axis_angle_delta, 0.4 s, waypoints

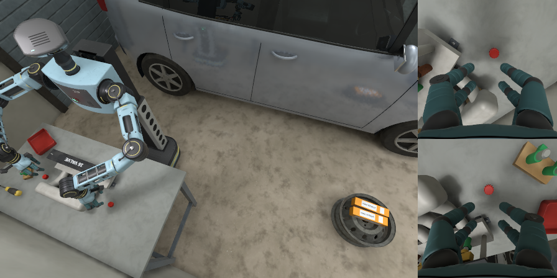R 488 -221 929, 1 0 -100, -42 -91 0, 40, tips 18 -29 131, 19 28 131, -19 28 131, -19 -28 131. L 516 205 924, 1 -1 -100, 79 61 0, 42, tips 19 29 131, 19 -29 131, -19 -29 131, -19 29 131. Base. Camera 511 877 1950, -42 -21 -88, -34 94 -6

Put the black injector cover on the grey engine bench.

right position: -5.5 8.0 6.3; rotation: 0.00 0.01 -1.00 38.8; gripper: 4.1; thumb: 0.0 0.0 0.0; index: 0.0 0.1 0.1; middle: 0.0 0.1 0.1; ring: 0.0 -0.1 0.0
left position: -7.4 -6.9 6.7; rotation: 0.02 0.01 -1.00 24.7; gripper: 4.2; thumb: 0.0 0.0 0.0; index: 0.0 0.0 0.0; middle: 0.0 0.1 0.0; ring: 0.0 -0.1 0.0
base: 0.0 0.0 0.0
